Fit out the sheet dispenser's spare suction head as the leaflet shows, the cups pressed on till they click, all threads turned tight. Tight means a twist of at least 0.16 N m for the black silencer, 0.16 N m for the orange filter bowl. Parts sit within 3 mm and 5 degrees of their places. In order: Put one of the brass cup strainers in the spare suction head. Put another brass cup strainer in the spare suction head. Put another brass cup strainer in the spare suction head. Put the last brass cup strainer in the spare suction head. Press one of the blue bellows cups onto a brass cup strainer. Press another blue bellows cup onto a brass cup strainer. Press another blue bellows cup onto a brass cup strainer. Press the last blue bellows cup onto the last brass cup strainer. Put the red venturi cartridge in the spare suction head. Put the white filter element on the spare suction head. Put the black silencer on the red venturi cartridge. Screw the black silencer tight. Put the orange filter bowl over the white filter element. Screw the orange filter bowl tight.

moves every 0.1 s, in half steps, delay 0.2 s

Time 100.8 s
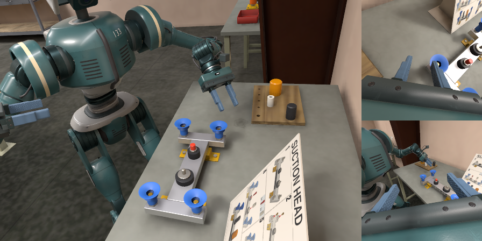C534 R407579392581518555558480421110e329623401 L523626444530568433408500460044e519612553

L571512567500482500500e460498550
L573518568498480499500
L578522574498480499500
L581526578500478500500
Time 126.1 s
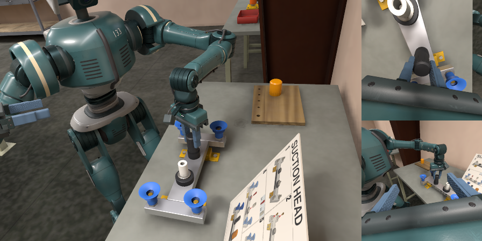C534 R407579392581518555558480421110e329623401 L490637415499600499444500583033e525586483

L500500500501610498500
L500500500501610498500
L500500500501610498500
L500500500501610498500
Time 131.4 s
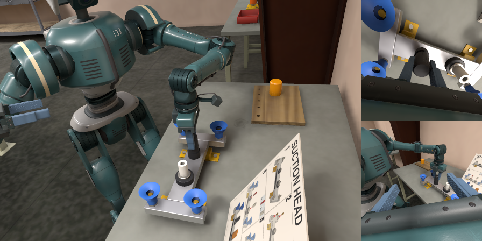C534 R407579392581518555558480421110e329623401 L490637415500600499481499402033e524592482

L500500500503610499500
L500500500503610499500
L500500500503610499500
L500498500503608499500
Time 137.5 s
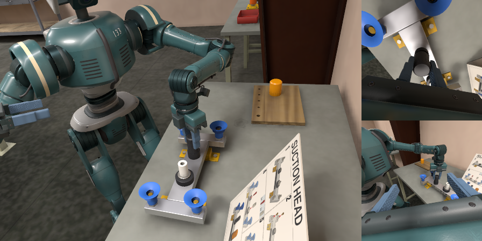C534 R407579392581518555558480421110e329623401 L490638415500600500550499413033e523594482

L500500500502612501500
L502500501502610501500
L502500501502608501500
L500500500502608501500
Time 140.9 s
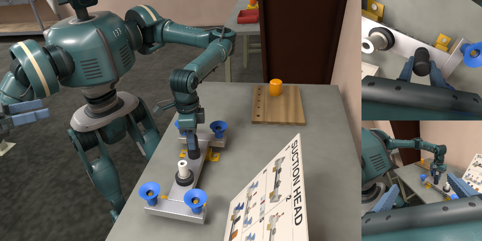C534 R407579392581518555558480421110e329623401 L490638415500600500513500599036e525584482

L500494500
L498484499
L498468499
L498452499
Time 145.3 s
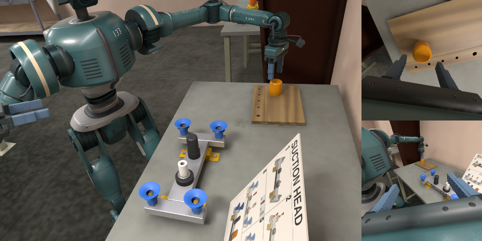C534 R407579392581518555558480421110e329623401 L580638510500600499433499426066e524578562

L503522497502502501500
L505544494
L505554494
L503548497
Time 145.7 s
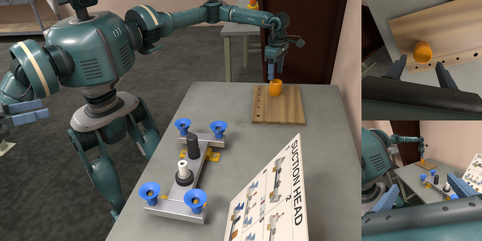C534 R407579392581518555558480421110e329623401 L580639510500600500433500426066e524578561

L501536498
L501524498
hold
L500504500
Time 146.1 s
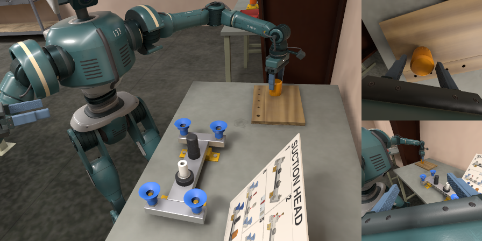C534 R407579392581518555558480421110e329623401 L580650509499600500432500426066e526580559

hold
L500500500500500500473
hold
hold
hold
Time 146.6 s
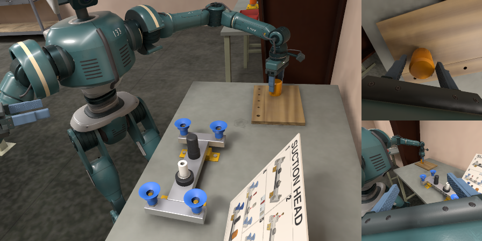C534 R407579392581518555558480421110e329623401 L580651509499600500432500426066e526581559

hold
hold
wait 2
L500488500
L495474496500502500500
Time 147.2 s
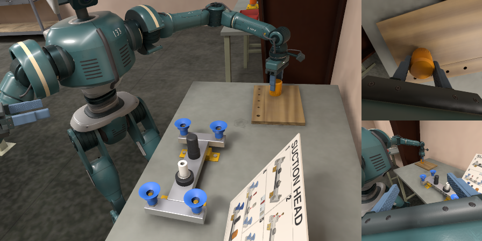C534 R407579392581518555558480421110e329623401 L580651509499600500432500426048e526581559

L475456472500506500500
L453442444500512500500e503486499
L440434429500516500500e507486494
L439434427499516502500e509490484
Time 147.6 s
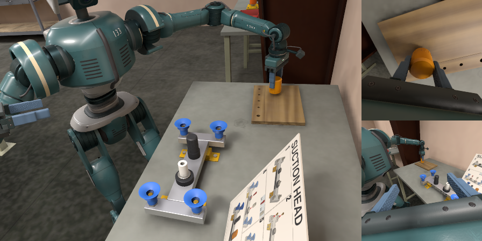C534 R407579392581518555558480421110e329623401 L578646507500600500431500428048e525580560

L439434427501516503500
L438434428501516503500
L439440427499516502500
L436444423499516502500
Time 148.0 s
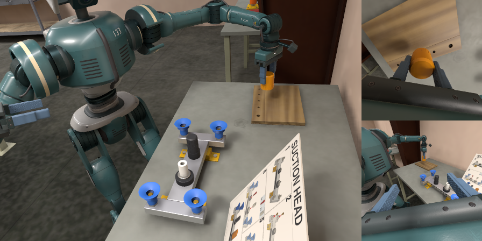C534 R407579392581518555558480421110e329622401 L565631491500600500423500436048e527577557

L434452422500516500500
L431456419500516500500
L430464416500516500500e522488431
L428472415500516500500e518486425
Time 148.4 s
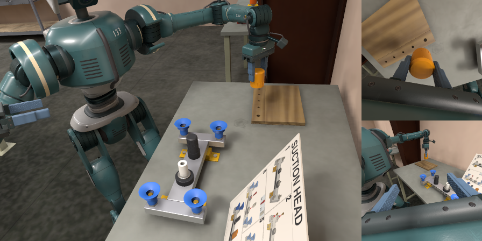C534 R407579392581518555558480421110e329623401 L553621478500600500417500445048e531577547

Re499498502 L428480415500516500500e514490421
L428484415499516502500e510494415
L427484413499516502500e505492410
L427484413500516500500
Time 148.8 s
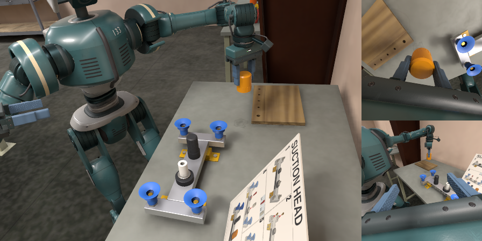C534 R407579392581518555558480421110e329622402 L538613460500600501411501455048e535574531

L427488413500516500500e492480405
L427492413498516499500e485470406
L429498414498516499500e480478412
L426506415500516500500
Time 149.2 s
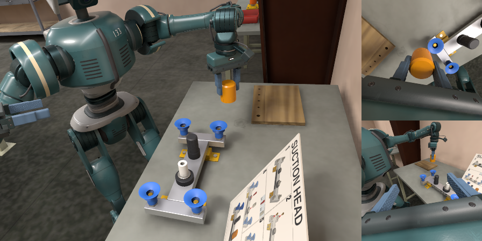C534 R407579392581518555558480421110e329623401 L522610441500600501406500466048e535572511

L426516415500516500500
L429524414498516499500
L432534417498514499500
L433540420498514499500
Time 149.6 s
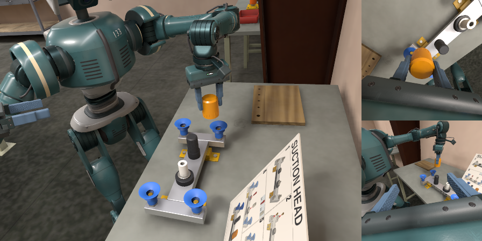C534 R407579392581518555558480421110e329623401 L504611421500600501402500479048e529569490

L438542424498516499500
L445538432498514499500
L459530449500510500500
L475518467498506499500
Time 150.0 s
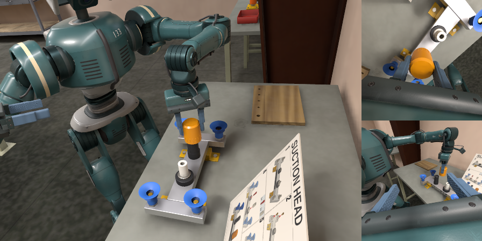C534 R407579392581518555558480421110e329623401 L489619403500600501400500490048e519572472

L489508486497504501500
hold
hold
hold
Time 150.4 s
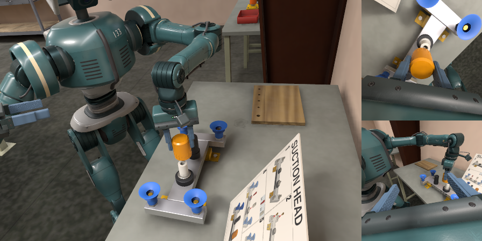C534 R407579392581518555558480421110e329623401 L482624396500600500400500496048e512574465

L498504484
L496510470
L495512472
L497514481
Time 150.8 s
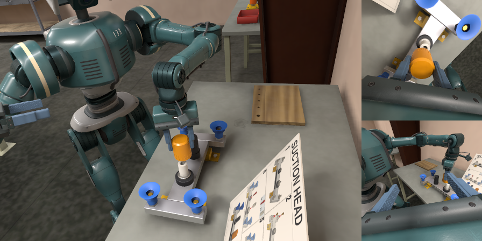C534 R407579392581518555558480421110e329623401 L482624395500600500400500496048e512574464

L499522493
L501534498
L500538500
L500536500
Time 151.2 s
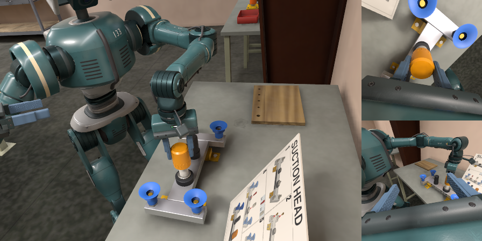C534 R407579392581518555558480421110e329623401 L481628390500600500400500496048e508575461

L502528501
L502520501
L500512500
L500508500
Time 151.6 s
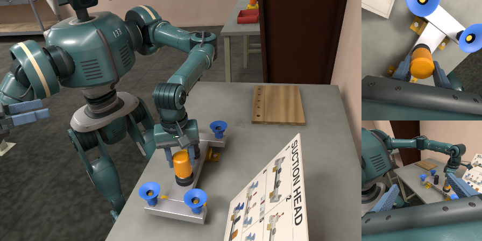C534 R407579392581518555558480421110e329623401 L481634390500600500400500496048e508579461

L500504500
hold
hold
L500502500501546498500
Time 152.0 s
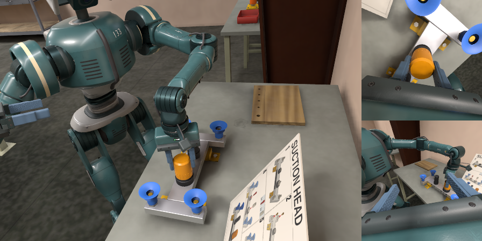C534 R407579392581518555558480421110e329623401 L481637390499600500400499496048e508580461

L500502500501592498500
L500502500501610498500
L500502500501610498500
L500502500503610499500
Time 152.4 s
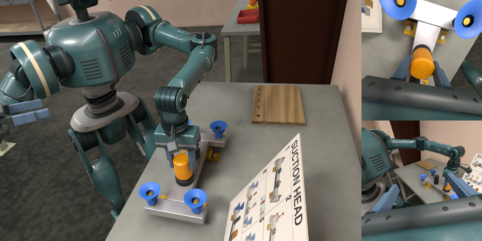C534 R407579392581518555558480421110e329623401 L481637390500600500408500539048e508580461

L500502500503610499500
L500502500501612498500
L500502500502612501500
L500500500502612501500
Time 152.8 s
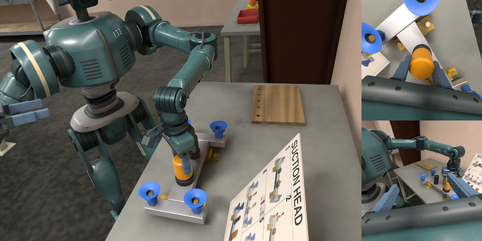C534 R407579392581518555558480421110e329623401 L481637390500600500465500594048e508580461

L500500500502612501500
L500500500503612499500
L500500500503610499500
L500500500503612499500
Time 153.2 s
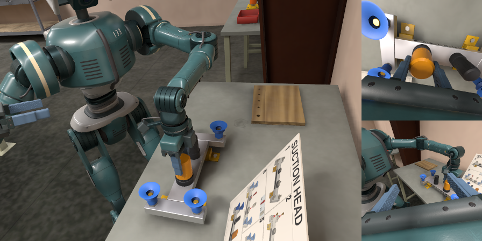C534 R407579392581518555558480421110e329623401 L481637390500600499546501589048e508579462

L500500500503612499500
L500500500503612499500
L500500500503602499500
L500500500503566497500
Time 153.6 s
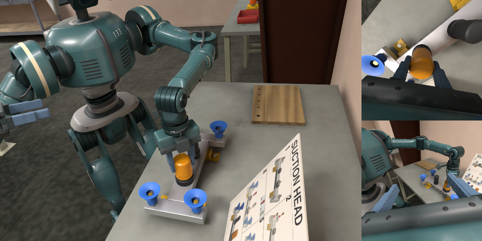C534 R407579392581518555558480421110e329623401 L481637390499600499597501526048e509579462

hold
L500500500501504498500
hold
L500500500501500498512
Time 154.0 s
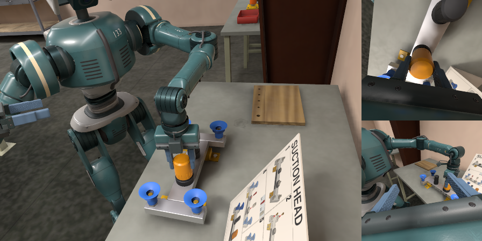C534 R407579392581518555558480421110e329623401 L481637391499600500599501487048e508579461

L500500500501502498500
L500500500501496498500
L503500499499456497500
L503500499498414499500
L500500500500394500500
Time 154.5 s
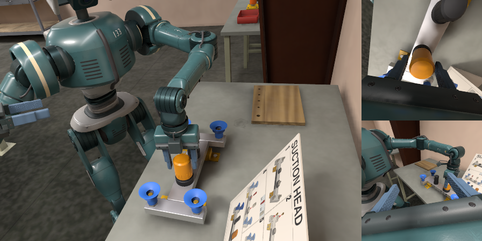C534 R407579392581518555558480421110e329623401 L481637391500600500599500487060e508579461

L499500502500392500500
L498500499498390499500
L500500500498390499500
L500500500498390499500
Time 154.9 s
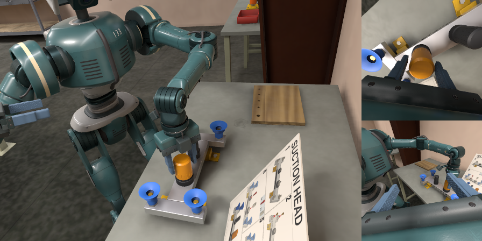C534 R407579392581518555558480421110e329623401 L481637391500600501583500555060e508579461

L500500500498390499500
L500500500497390501500
L500500500499390502500
L500500500500390500500
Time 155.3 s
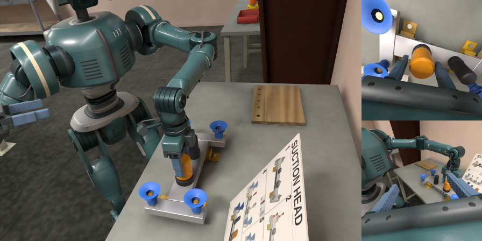C534 R407579392581518555558480421110e329623401 L481637390501600500516500599060e508579461

L500502500498390499500
L500502500498390499500
L500500500500390500500
L500500500500390500500
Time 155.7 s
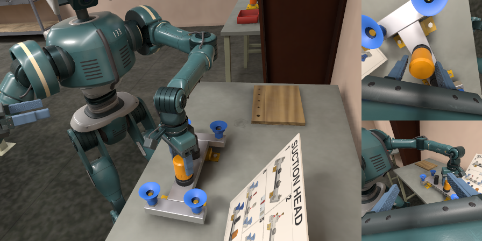C534 R407579392581518555558480421110e329623401 L481637390500600500439500579060e508579461

L500500500498390499500
L500500500498390499500
L500500500498390499500
L500500500500390500500
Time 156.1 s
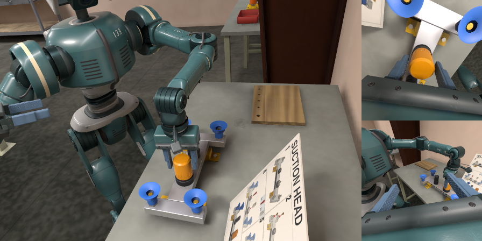C534 R407579392581518555558480421110e329623401 L481637390500600500400500509060e508580461

L500500500500390500500
L500500500500390500500
L500500500498390499500
L499500502498390499500
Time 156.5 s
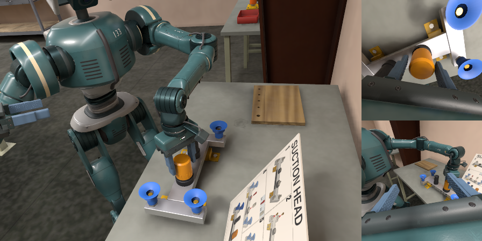C534 R407579392581518555558480421110e329623401 L481637390500600500426500433060e508580461

L499500502500390500500
L500500500500388500500
L500500500500390500500e499510502
L500500500498392499500
